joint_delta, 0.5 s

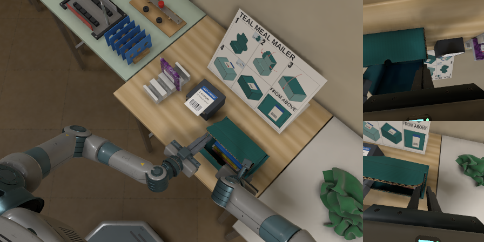R joints 99 29 -125 119 -136 63 105, 634 -137 143, 53 1 -85, 4 -100 1, 20. L joints 30 22 -68 114 -31 -79 74, 647 58 118, 95 0 -32, -1 100 -2, 2. Torso joints 847. Base. Camera 291 -187 1333, 25 27 -93, 71 -70 -1

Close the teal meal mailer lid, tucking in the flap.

R580574501542613454169504 L501499499497501499498498 B500500500
